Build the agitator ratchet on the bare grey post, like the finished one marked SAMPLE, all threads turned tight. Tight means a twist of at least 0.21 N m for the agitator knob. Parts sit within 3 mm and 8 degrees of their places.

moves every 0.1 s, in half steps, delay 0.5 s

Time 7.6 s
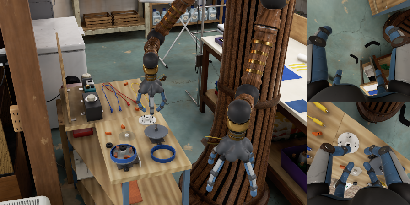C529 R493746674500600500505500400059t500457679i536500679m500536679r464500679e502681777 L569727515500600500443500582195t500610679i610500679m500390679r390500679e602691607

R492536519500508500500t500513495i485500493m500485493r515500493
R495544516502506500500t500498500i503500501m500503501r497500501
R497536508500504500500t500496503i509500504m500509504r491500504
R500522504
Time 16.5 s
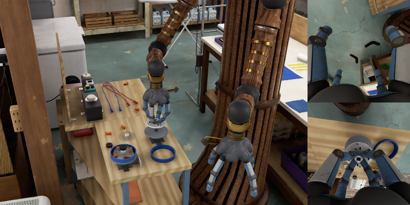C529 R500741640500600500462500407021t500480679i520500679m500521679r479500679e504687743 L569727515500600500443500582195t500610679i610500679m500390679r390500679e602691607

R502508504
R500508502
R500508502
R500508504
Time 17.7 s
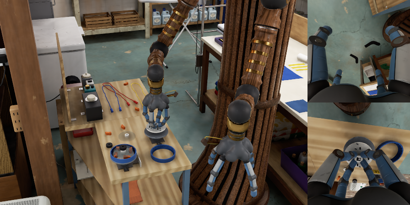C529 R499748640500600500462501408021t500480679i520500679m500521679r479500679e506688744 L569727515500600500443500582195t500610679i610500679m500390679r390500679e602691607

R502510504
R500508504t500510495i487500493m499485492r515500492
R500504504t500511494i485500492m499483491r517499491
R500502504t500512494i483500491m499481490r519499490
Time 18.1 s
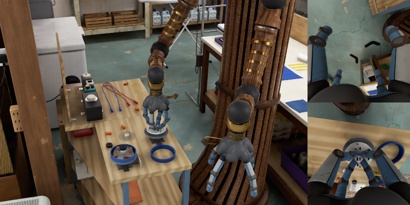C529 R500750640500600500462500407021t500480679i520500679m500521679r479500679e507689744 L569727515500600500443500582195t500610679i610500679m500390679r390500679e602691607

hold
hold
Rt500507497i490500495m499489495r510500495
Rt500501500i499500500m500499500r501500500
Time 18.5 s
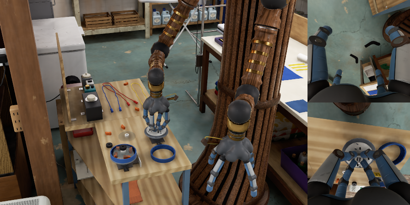C529 R500752640500600500462500407021t500480679i520500679m500521679r479500679e508689744 L569727515500600500443500582195t500610679i610500679m500390679r390500679e602691607

Rt500499500i501500500m500501500r499500500
Rt500498500i501500500m500501500r499500500
Rt500498499i502500499m500502499r498500499
Rt500497499i502500499m500502499r497500499
Rt500494500i506500500m499506500r494500500
Rt500495500m499506500r495500500
Ri504500500m500503500
Ri501500500m500501500
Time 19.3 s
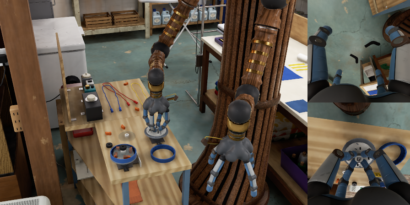C529 R500753640500600500462500407025t500479679i522500679m501523680r478501680e508689744 L569727515500600500443500582195t500610679i610500679m500390679r390500679e602691608

hold
hold
R500488502
R502474502t500497500i503500500m500503500r497499500e486492497
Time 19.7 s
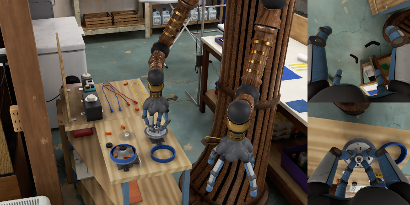C529 R500753640500600500462500408034t500473679i527500679m500527679r473501679e508689744 L569727515500600500443500582195t500610679i610500679m500390679r390500679e602691607

R502458496t500491500i509500500m500508500r492499500e481490490
R505448486500502500500t500486500i514500500m500514500r486500500e476486476
R512466457500508500500t500483500i517500500m500517500r483500500e456470450
R516494427500512500500t500483500i518500500m500518500r481500500e460466424
R519510411500514500500t500483500i519500500m500519500r481500500e483474410
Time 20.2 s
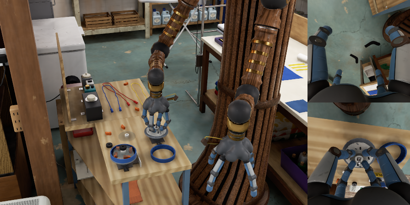C529 R499752640500600500462500408036t500472679i528500679m500528679r472501679e508689744 L569727515500600500443500582195t500610679i610500679m500390679r390500679e602691607

R522514409498514500500t500482500i519500500m500519500r481500500e497478411
R523518418498514500500t500482500i519500500m500519500r481500500e503480418
R520520429496512502500t500482500i519500500m500519500r482500500e506482428
R514528447496510502500t500485500i516500500m500516500r484500500
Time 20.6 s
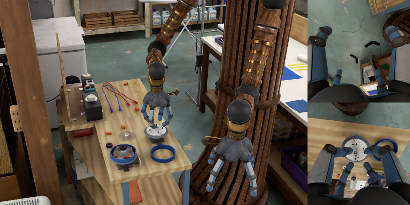C529 R501743635500600500459500409062t500458679i540500679m500540679r460500679e501685739 L569727515500600500443500582195t500610679i610500679m500390679r390500679e602691607

R507534466496506500500
R503540482e522506480
R503542492498502500500e523510488
R502534498
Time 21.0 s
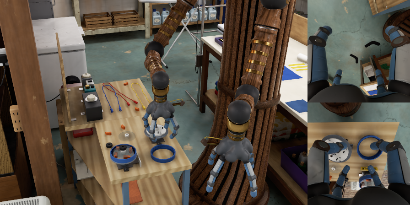C529 R505746615500600502450502414107t500436679i563500679m500563679r437500679e499680719 L569727514500600500443500582195t500610679i610500679m500390679r390500679e602691608

R500520502
R500510504
hold
hold
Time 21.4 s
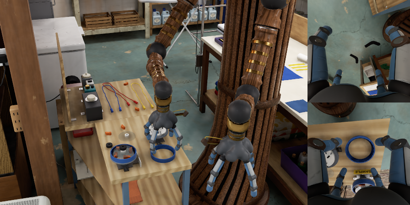C529 R507754606500600501445501416137t500422679i578500679m500578679r422500679e503678710 L569727515500600500443500582195t500610679i610500679m500390679r390500679e602691608

hold
hold
R502506502
R502514502
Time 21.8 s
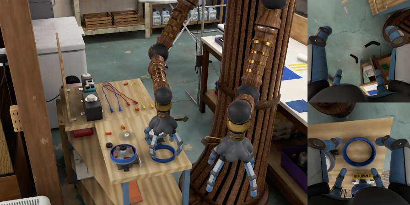C529 R507759605500600501445501417137t500421679i578500679m500578679r422500679e505679709 L569727515500600500443500582195t500610679i610500679m500390679r390500679e602691608

R502522502
R500526504
R500522504
R500514504
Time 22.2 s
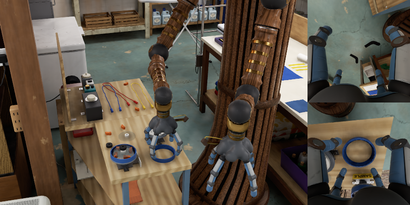C529 R507759605500600501445501417137t500421679i578500679m500578679r422500679e505680709 L569727515500600500443500582195t500610679i610500679m500390679r390500679e602691608

hold
hold
Rt500503500i497500500m500497500r503500500
Rt500506500i495500500m500495500r505500500
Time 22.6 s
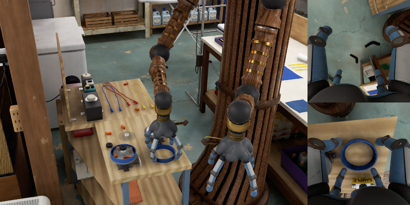C529 R507765605500600501445501417137t500421679i578500679m500578679r422500679e506680709 L569727515500600500443500582195t500610679i610500679m500390679r390500679e602691608

Rt500505500m500495500r505500500
Rt500505500i495500500m500495500r505500500
Rt500504500i495500500m500495500r505500500
Rt500504500i495500500m500495500r505500500
Rt500505500i495500500m500495500r505500500
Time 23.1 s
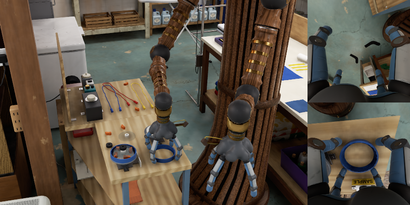C529 R507766605500600501445501417137t500422679i578500679m500578679r422500679e507680709 L569727515500600500443500582195t500610679i610500679m500390679r390500679e602691608

Rt500505500i495500500m500495500r505500500
Rt500501500i499500500m500499500r501500500
Rt500504499i493500499m500492499r507500499
Rt500509499i485500498m500485498r515500498
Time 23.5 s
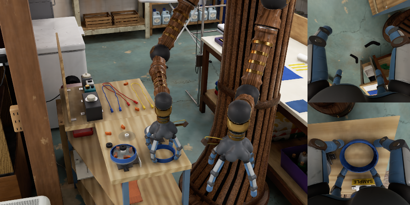C529 R507766605500600501445501417123t500429679i571500679m500571679r429500679e507680709 L569727515500600500443500582195t500610679i610500679m500390679r390500679e602691608

Rt500513498i480500497m500480497r520500497
Rt500513498
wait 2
R500486502
R500470502
R500446504
R500428506e480488502
R499422514e475488508
R496422526500500500500e479492516
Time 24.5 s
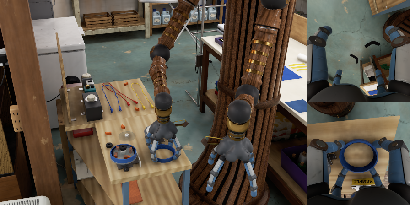C529 R507766605500600501445501417116t500433679i568500679m500568679r432500679e507680709 L569727515500600500443500582195t500610679i610500679m500390679r390500679e602691608

R490432547
R486448571
R483472589
R480490599e510526579
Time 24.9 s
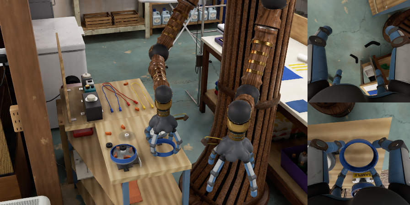C529 R507755606500600500445500417116t500433679i568500679m500568679r432500679e504680710 L569727515500600500443500582195t500610679i610500679m500390679r390500679e602691608

R480504595e514524577
R481510585e518522568
R489522563
R495534542
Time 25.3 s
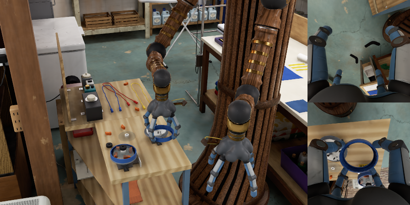C529 R505741615500600499445499417115t500433679i568500679m500568679r432500679e502681720 L569727515500600500443500582195t500610679i610500679m500390679r390500679e602691608

R498534522
R499524510
R502512504
hold
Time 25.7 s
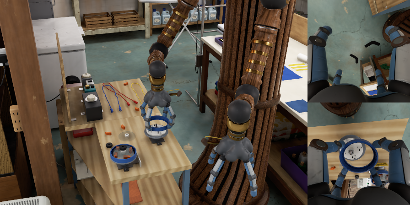C529 R501740635500600498445499417115t500433679i568500679m500568679r432500679e506688739 L569727515500600500443500582195t500610679i610500679m500390679r390500679e602691607

hold
hold
hold
R500500502
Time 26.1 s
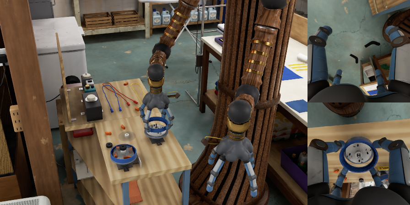C529 R500747640500600500445500417115t500433679i568500679m500568679r432500679e510690743 L569727515500600500443500582195t500610679i610500679m500390679r390500679e602691607

R500502502
R500504504
R502506504
R502508504
R500508504
R500508504
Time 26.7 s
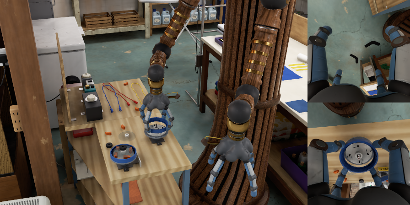C529 R500748640500600500445500417115t500433679i568500679m500568679r432500679e510690743 L569727515500600500443500582195t500610679i610500679m500390679r390500679e602691607

R502508502
R502508502
R500508502
R500508504
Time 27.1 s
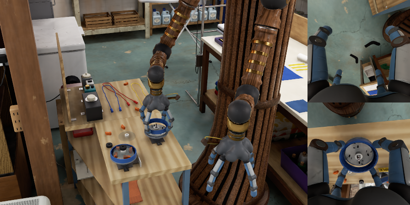C529 R500749640500600500445500417115t500433679i568500679m500568679r432500679e510691743 L569727515500600500443500582195t500610679i610500679m500390679r390500679e602691607

R500508504
R500506504
R502504502
R502502502
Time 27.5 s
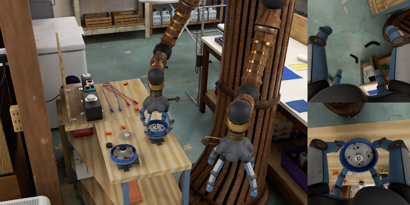C529 R500752640500600500445500417115t500433679i568500679m500568679r432500679e511691744 L569727515500600500443500582195t500610679i610500679m500390679r390500679e602691607

hold
hold
Rt500507499i490500499m500490499r510500499
Rt500501500i499500500m500499500r501500500
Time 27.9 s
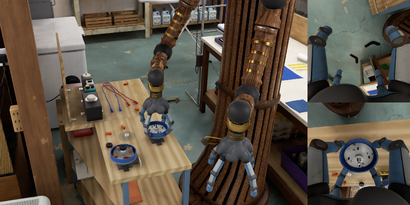C529 R500754640500600500445500417115t500433679i568500679m500568679r432500679e512691744 L569727515500600500443500582195t500610679i610500679m500390679r390500679e602691607

Rt500499500i501500500m500501500r499500500
Rt500498500i501500500m500501500r499500500
Rt500498500i502500500m500502500r498500500
Rt500498500i502500500m500502500r498500500
Rt500494500i507500500m500507500r493500500
Ri506500500m500505500r494500500
Ri504500500r496500500
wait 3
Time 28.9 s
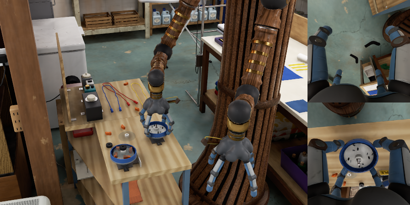C529 R500754640500600500445500417121t500430679i570500679m500571679r430500679e512691744 L569727515500600500443500582195t500610679i610500679m500390679r390500679e602691607

R500490504
R500482504
R500474504e484490497
R502468502
R500472502
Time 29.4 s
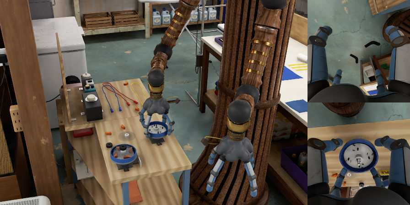C529 R500754640500600500445500417131t500424679i575500679m500575679r425500679e512691744 L569727515500600500443500582195t500610679i610500679m500390679r390500679e602691607

R502482502
hold
hold
hold
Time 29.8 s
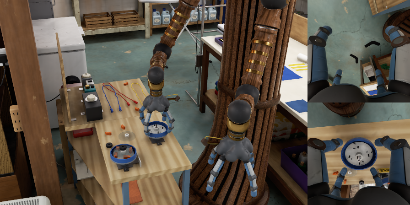C529 R499750640500600500445500417131t500424679i575500679m500575679r425500679e511691744 L569727515500600500443500582195t500610679i610500679m500390679r390500679e602691607

Rt500498501i504500501m500502501r496500501
Rt500490503i516500500m500511502r484500500
Rt500481503i542500496m500522502r455500494
Rt500474500i556500485m500528500r445500486
Rt500476498i546500483m500524498r456500485
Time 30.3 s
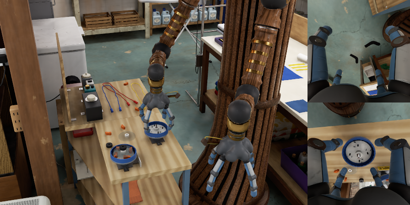C529 R500747640500600500445500417131t500424679i575500679m500575679r425500679e509690743 L569727515500600500443500582195t500610679i610500679m500390679r390500679e602691607

Rt500486498i528500485r475500486
Rt500493498i515500490r488500492
Rt500498499i508500493r491500493
Rt500499500r494500495
R500492506t500510500m500495500r496500497
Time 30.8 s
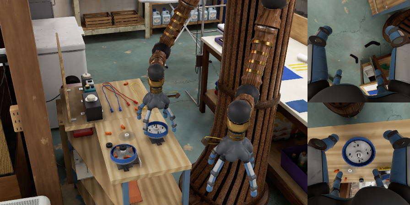C529 R500747640500600500445500417171t500405682i614500676m500596681r385500675e509690743 L569727515500600500443500582195t500610679i610500679m500390679r390500679e602691607

R499482510t500513500m500489500
R494480528t500511500m500489500e493496517
R483490557t500508499m500489499e474488550
R475500582500498500500m500489500e457474579
